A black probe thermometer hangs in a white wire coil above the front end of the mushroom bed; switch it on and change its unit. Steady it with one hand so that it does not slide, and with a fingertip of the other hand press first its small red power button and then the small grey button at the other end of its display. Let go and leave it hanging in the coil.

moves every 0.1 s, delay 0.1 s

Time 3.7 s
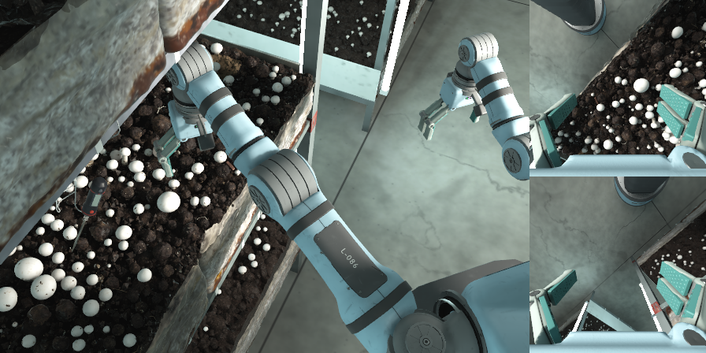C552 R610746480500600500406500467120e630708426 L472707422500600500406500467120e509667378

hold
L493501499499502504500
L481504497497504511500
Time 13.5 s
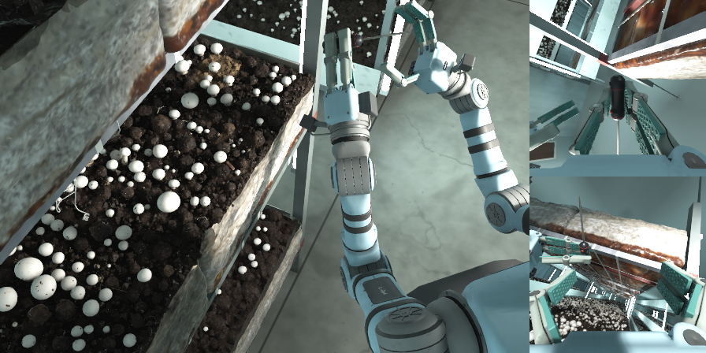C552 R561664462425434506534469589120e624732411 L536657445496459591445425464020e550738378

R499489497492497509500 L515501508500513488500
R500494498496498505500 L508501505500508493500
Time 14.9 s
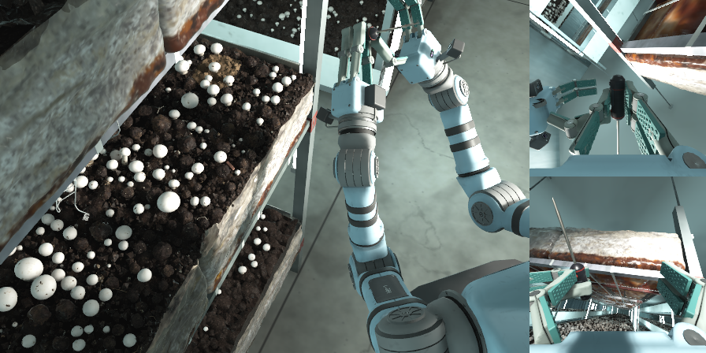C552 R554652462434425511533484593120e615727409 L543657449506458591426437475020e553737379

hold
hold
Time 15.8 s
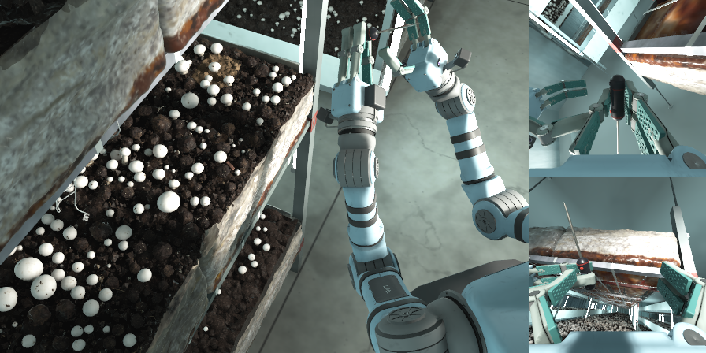C552 R559659461434426511534484593120e619732407 L543657449506458591426437476020e553737379

R490517509
R484516511
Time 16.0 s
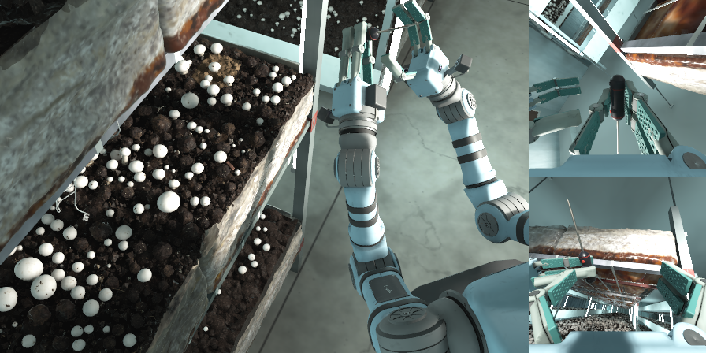C552 R560663462434426511534484593120e620733407 L543657449506458591426437476020e553737379

R482510511
R483503510
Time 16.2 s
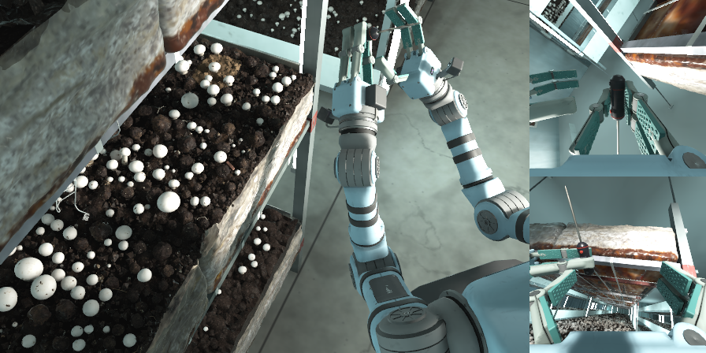C552 R557666464434425511533484593120e619731408 L543657449506458591426437476020e554737379

R484494506
R485487504
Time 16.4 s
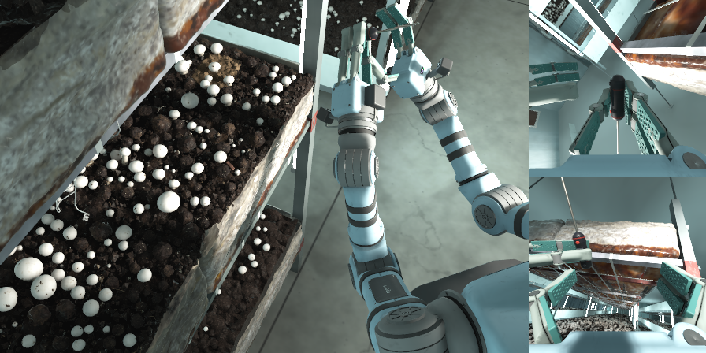C552 R553667466435425511533484593120e617728409 L543657449506458591426437476020e554737379

R487485502
R488486502
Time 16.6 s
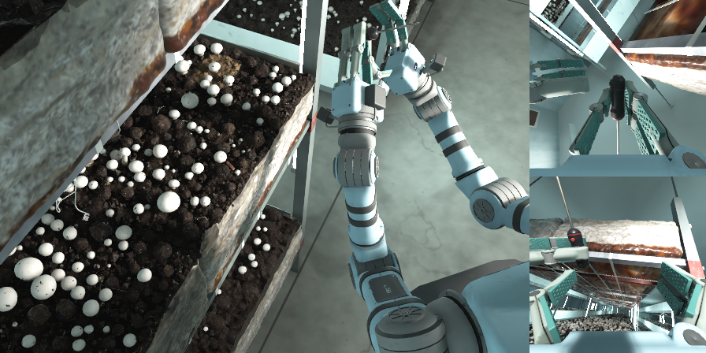C552 R550665467435425511533484593120e615725411 L543657449506458591426437476020e554737379

R490488502
R492490501
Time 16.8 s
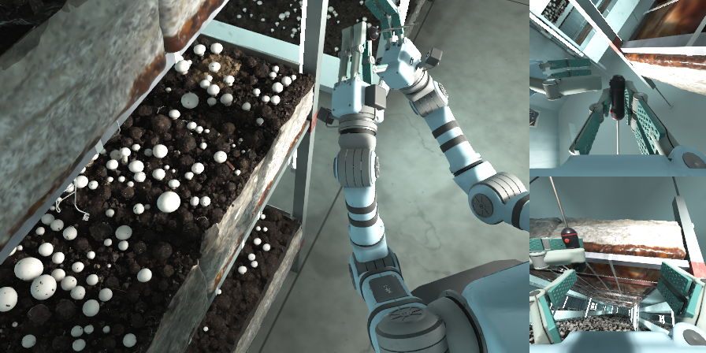C552 R547662468434425511533484593120e614722412 L543657449506458591426437476020e554737379

R495494501
R499498500
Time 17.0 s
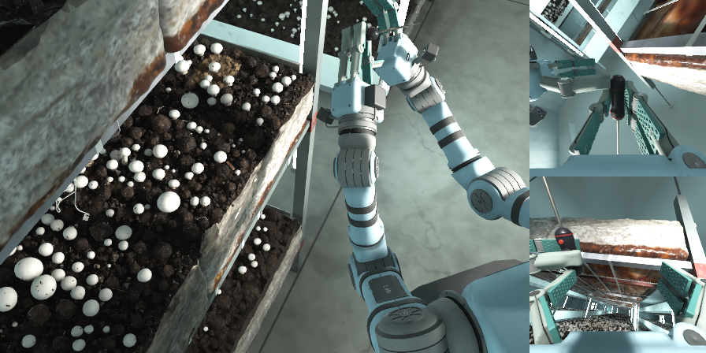C552 R546660468434425511533484593120e613720412 L543657449506458590427437475020e553737379

R505505500
R511511498
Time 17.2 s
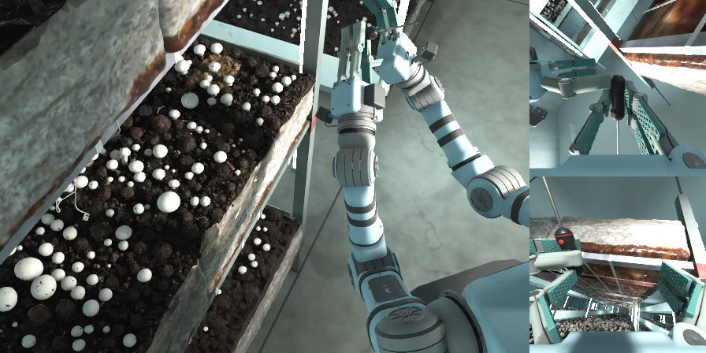C552 R545660468434426510533484593120e613719412 L543657449506458590427437475020e553737379

R516517497
R518520496
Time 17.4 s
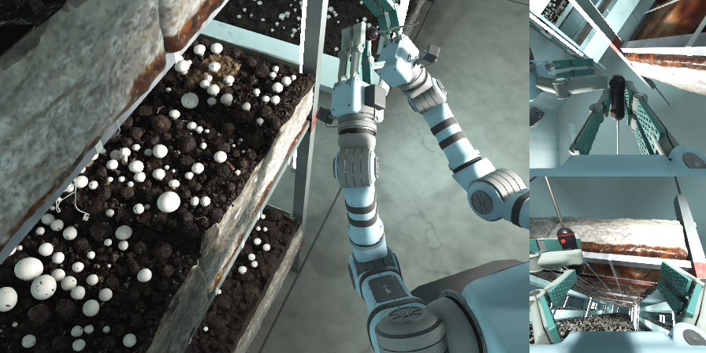C552 R547662468434426511533484593120e614722412 L543657449506458591426437476020e553737379

R519521496
R517518496
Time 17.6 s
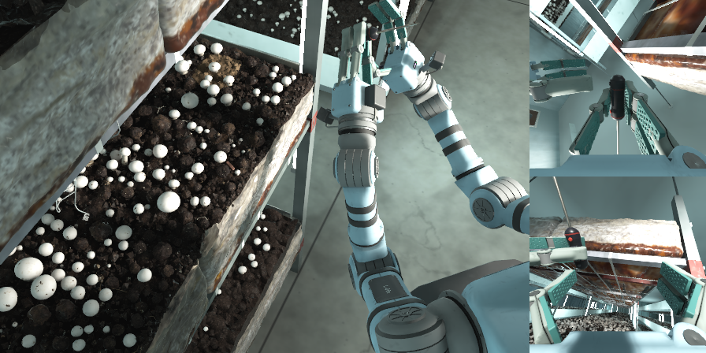C552 R551666467434426511534484593120e616726410 L543657449506458591426437476020e553737379

R511511498
R504504499
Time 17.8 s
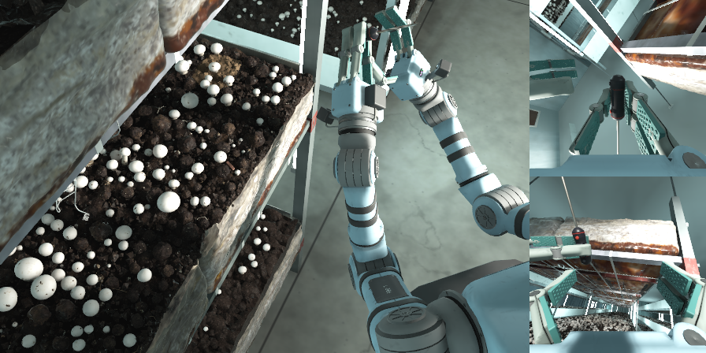C552 R554670467434426512534484593120e618730409 L543657449506458591426437476020e553737379

R501501499
R500500499
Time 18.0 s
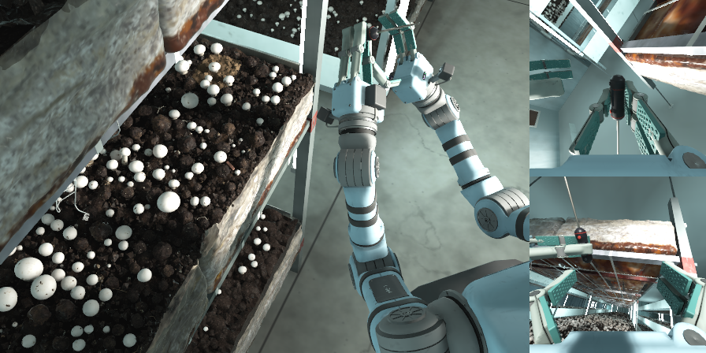C552 R556671466434426511534484593120e619731408 L543657449506458591426437476020e553737379

L499500499500499501500
L493500496500494506500
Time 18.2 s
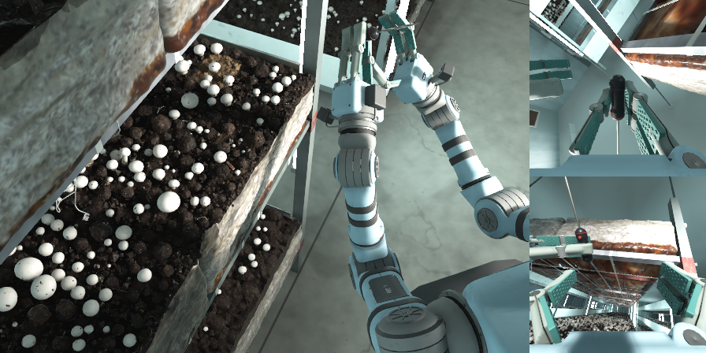C552 R556671466434426511534484593120e619731408 L543657449506458591426437476020e553737379

L485500492500489512500
L474500486499481519500
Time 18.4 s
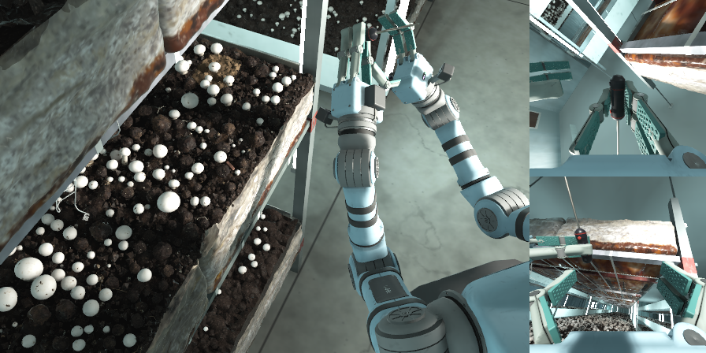C552 R556671466434426511533484593120e619731408 L542657449505458591429435473020e553737379

L466500482498476524500
L462500480497473527500
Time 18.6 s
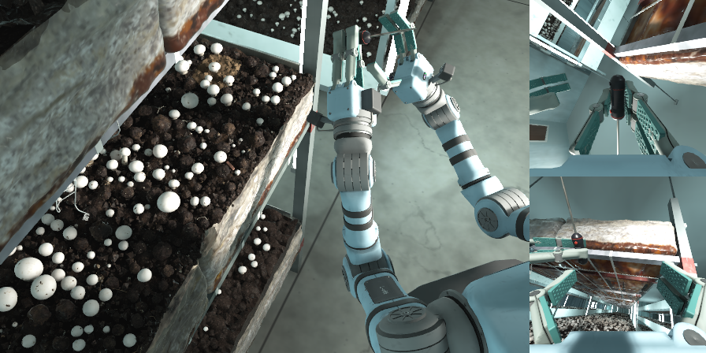C552 R556671466434426511533484593120e619731408 L537657446499459591442426466020e549738378

L460500480497471528500
L460500480495470527500
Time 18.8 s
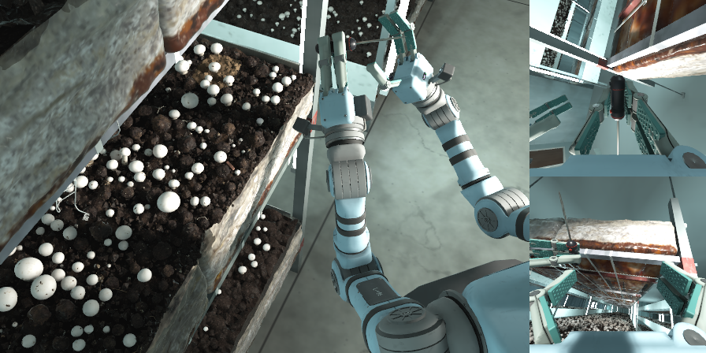C552 R556671466434426511533484593120e619731408 L530657442491460591464416460020e544738377

L462500479494471527500
L462499478492470527500
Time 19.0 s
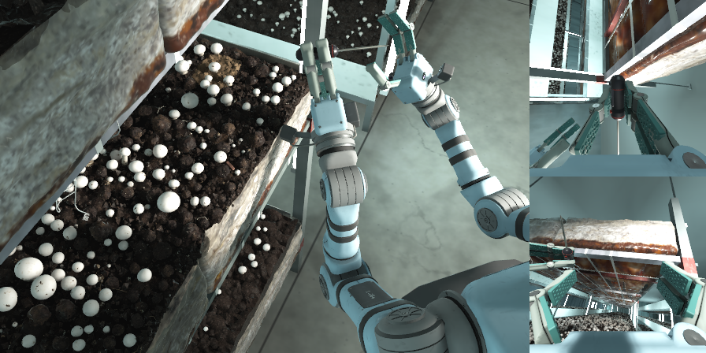C552 R555671466434426511533484593120e619731408 L521657438480460590489410458020e539739375

L462500478491471525500
L461500477490471524500
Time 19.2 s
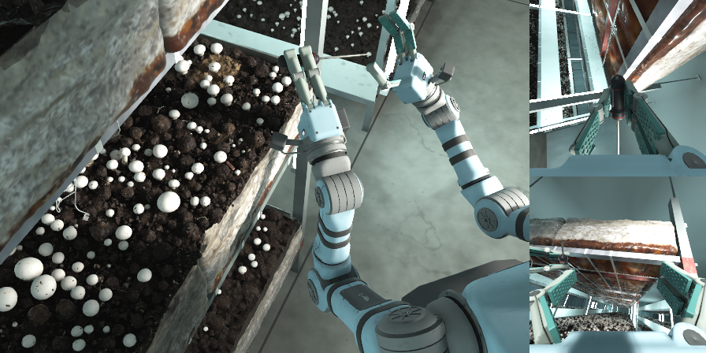C552 R556671466434426511533484593120e619731408 L514658433470460587516408464020e533739373

L460500476488470525500
L462500476487470523500
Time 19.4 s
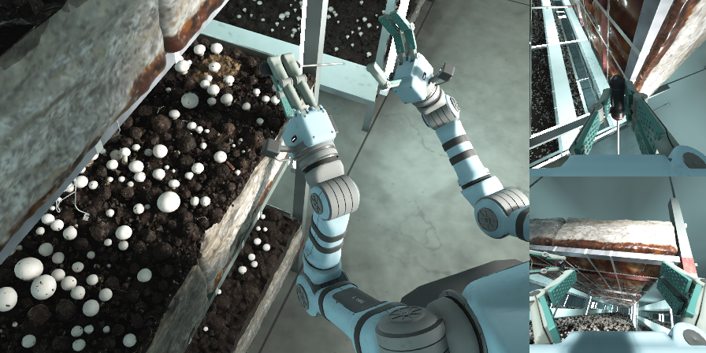C552 R556671466434426511533484593120e619731408 L506658428460461583538411476020e528740370

L462500475486469523500
L463500474484470522500
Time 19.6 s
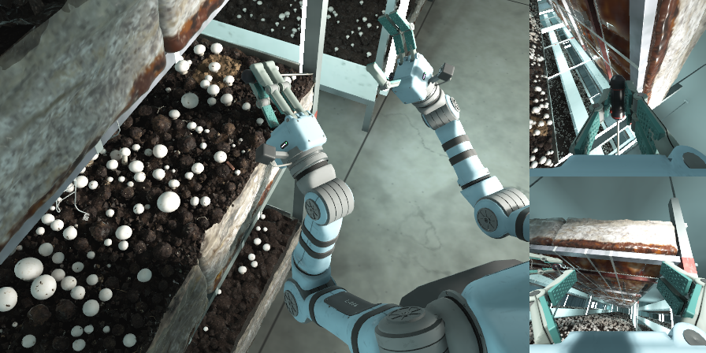C552 R555671466434426511533484593120e619731408 L498658423451460578556417493020e522739367

L464500473483469521500
L465500473483470519500
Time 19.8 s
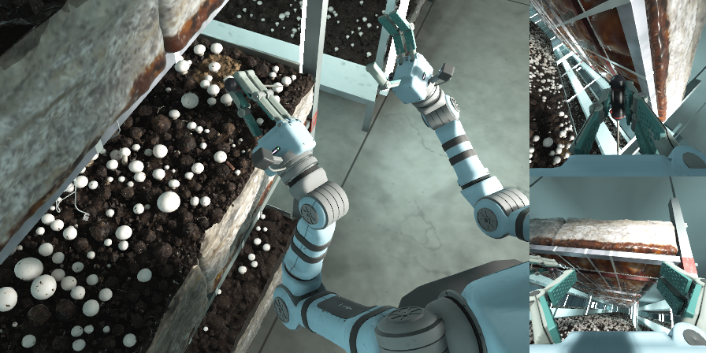C552 R556671466434426511533484593120e619731408 L491658418442460571568428515020e517739363

L465499472482469519500
L466499471480469518500
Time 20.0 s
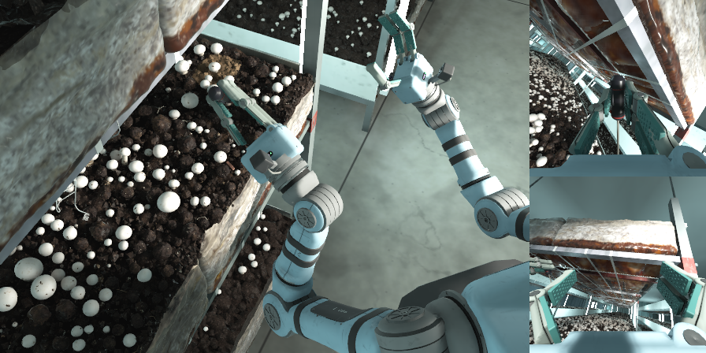C552 R556671466434426511533484593120e619731408 L484658413434459563571441537020e513738360

L467498470480469517500
L470497470480470516500
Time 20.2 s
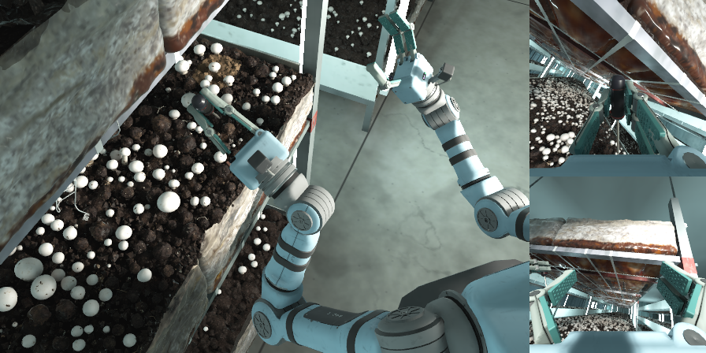C552 R556671466434426511533484593120e619731408 L477657407427459554568457560020e508737356

L470496469479469515500
L471495468478469514500
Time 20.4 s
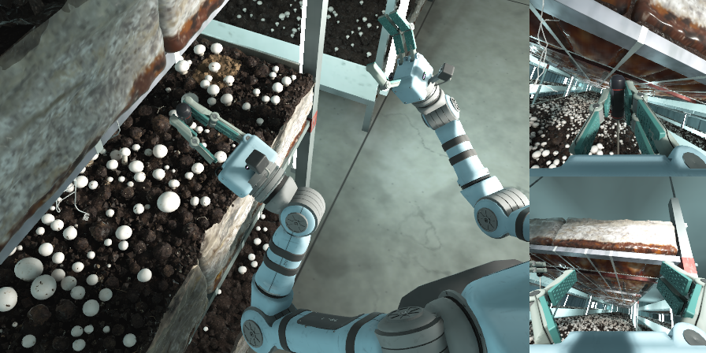C552 R555671466434426511533484593120e619731408 L470657401421457544558474577020e504735351

L472494468479469513500
L475494471481472511500
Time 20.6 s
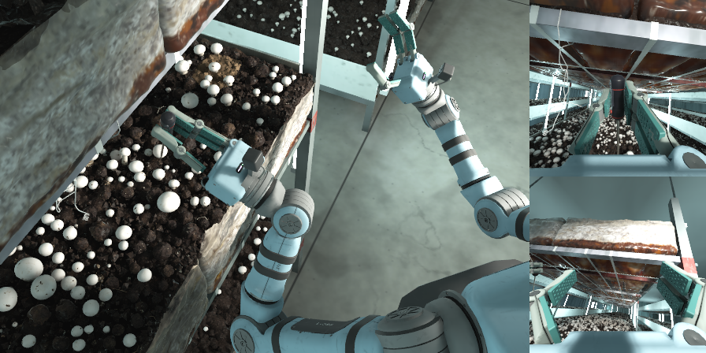C552 R556671466434426511533484593120e619731408 L464656394418454534541493591020e499733346

L476493474483474510500
L478492479486479507500
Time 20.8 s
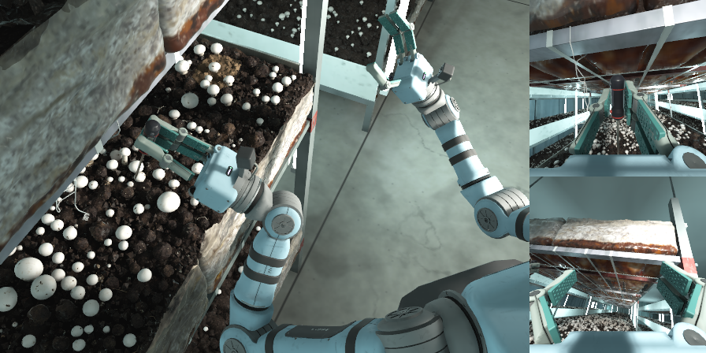C552 R555671466434426511533484593120e619731408 L459655388416452524523509597020e495731341

L480492483489483505500
L483493488492488503500
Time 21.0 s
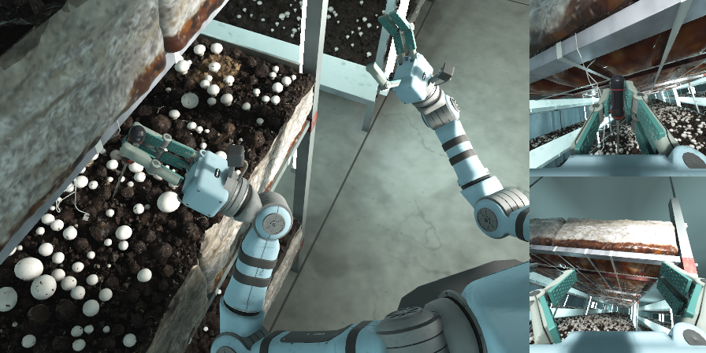C552 R555671466434426511533484593120e619731408 L455653383416449516507520598020e492728336

L486494492496493502500
L492497496
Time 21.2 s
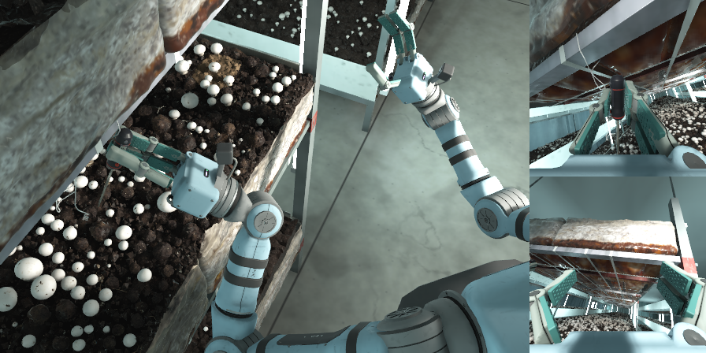C552 R555671466434426511533484593120e619731408 L451651381416447512497526596020e490725334

L497499499500499500500
L500500500
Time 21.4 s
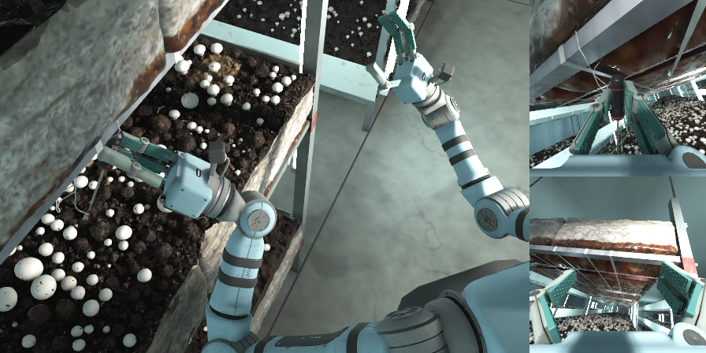C552 R555671466434426511533484593120e619731408 L449651380416447510495527596020e489724332

hold
hold
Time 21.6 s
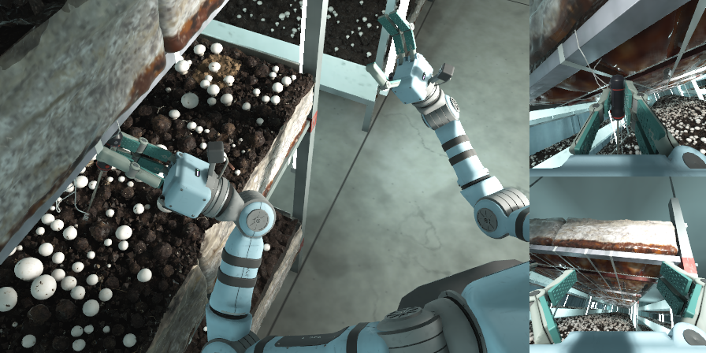C552 R555671466434426511533484593120e619731408 L449651380416447510494527596020e489724333

hold
L499502499
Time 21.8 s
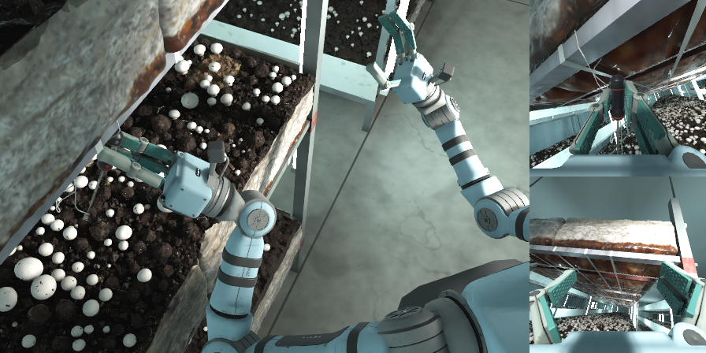C552 R556671466434426511533484593120e619731408 L449651380416447510494527596020e489724332

L498504498
L498505498
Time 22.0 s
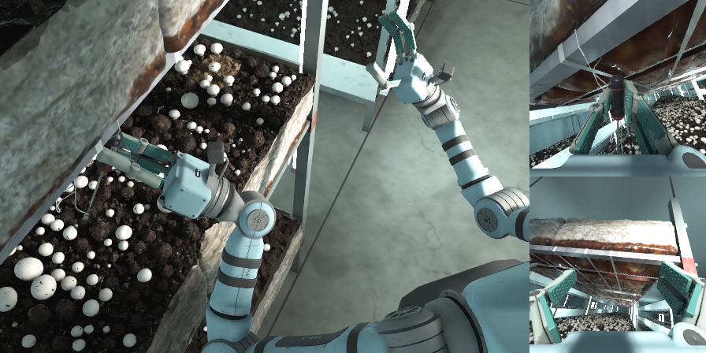C552 R555671466434426511533484593120e619731408 L448651380416447510494527596020e489724332

L498505498
L498505498
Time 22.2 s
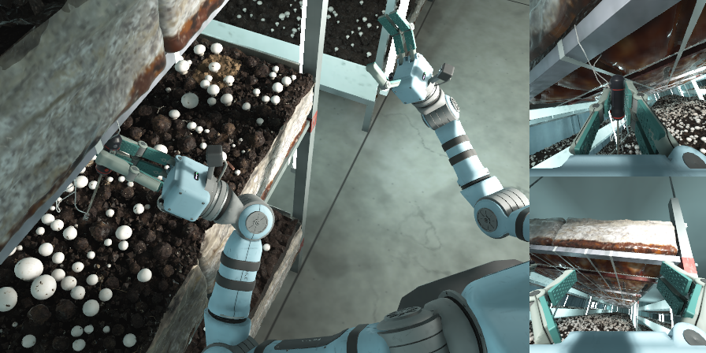C552 R555671466434426511533484593120e619731408 L448652379416447510494527596020e489723330

L498505498
L498503499
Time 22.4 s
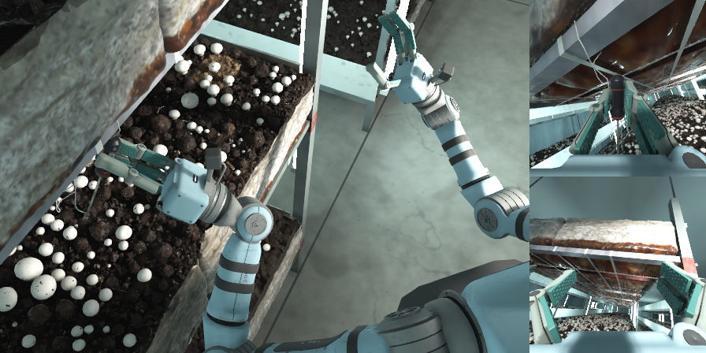C552 R555671466434426511533484593120e619731408 L447653379416447510494527596020e489723328

hold
L500500500
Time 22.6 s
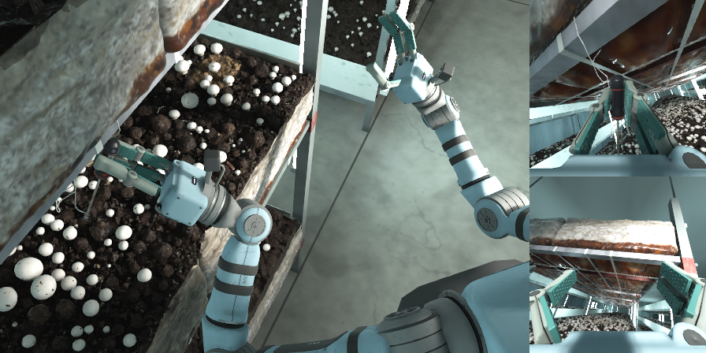C552 R555671466434426511533484593120e619731408 L447654379416447510494527596020e488723327

hold
L500501499
L498504498
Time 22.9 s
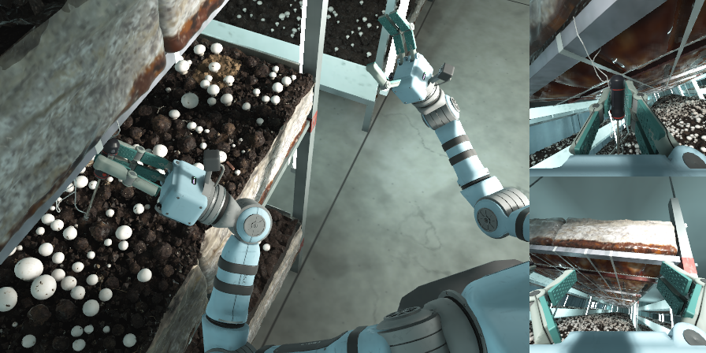C552 R555671466434426511533484593120e619731408 L447654379416447510494527596020e488723327

L496509497
L494513496
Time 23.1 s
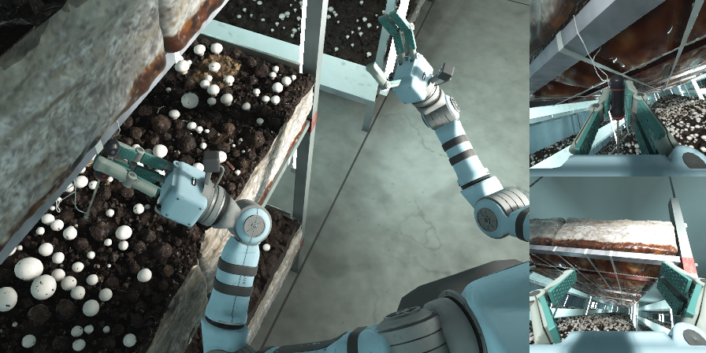C552 R555671466434426511533484593120e619731408 L447655378416447510494527596020e488722326

L492516495
L491518494
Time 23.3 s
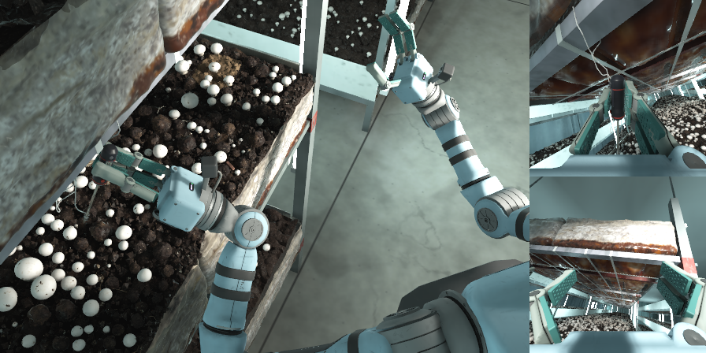C552 R556671466434426511533484593120e619731408 L446657378416447510494527596020e487721322

L492517494
L492516495
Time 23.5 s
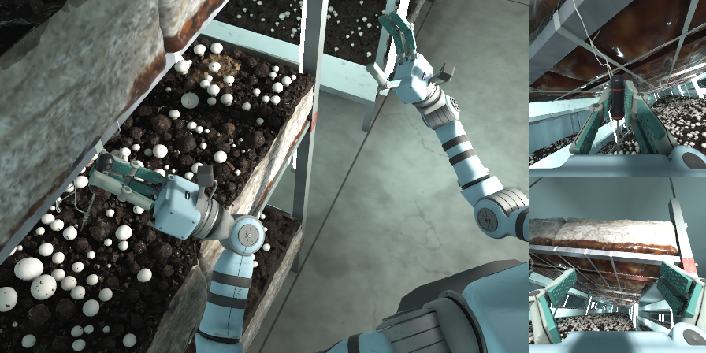C552 R555671466434426511533484593120e619731408 L444661376416447510495527596020e487719317

L492516495
L494513495
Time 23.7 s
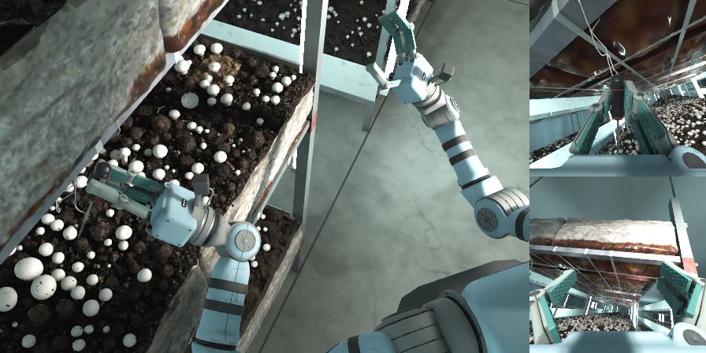C552 R555671466434426511533484593120e619731408 L442665375416447510495527596020e486717314

L495510496
L496508497
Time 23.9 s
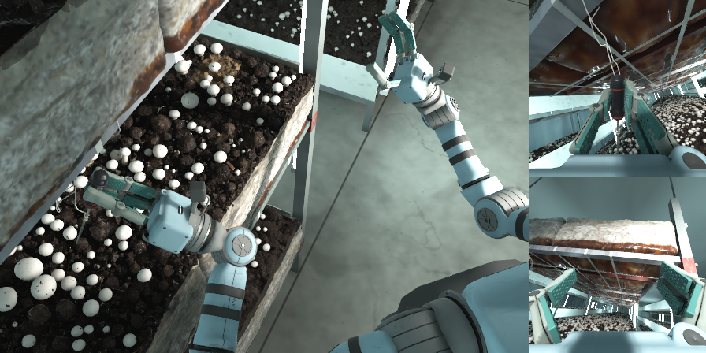C552 R555671466434426511533484593120e619731408 L441668375416447510495527596020e486715311

L497506498
L499503498
